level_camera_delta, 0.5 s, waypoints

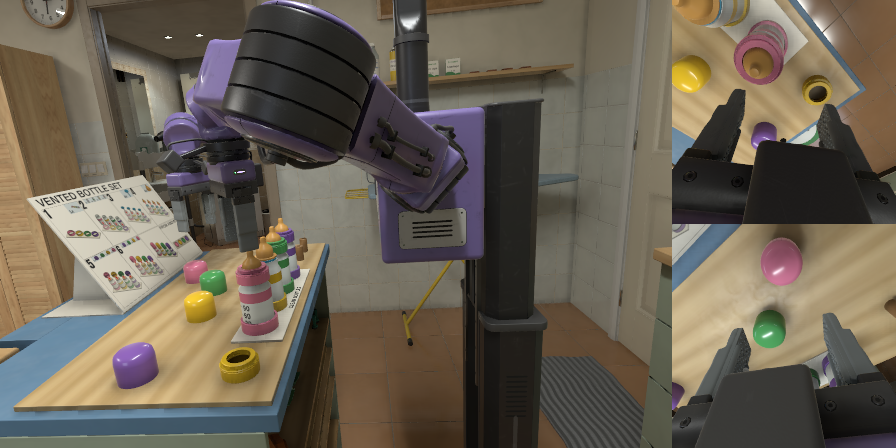R -348 182 897, 0 100 0, 49 1 87, 72. L -166 151 594, 0 100 1, 51 1 -86, 72. Base. Camera 344, -2 23 97, 100 8 0

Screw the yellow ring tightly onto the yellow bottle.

R500500500 L498504471499390499500 B500500500
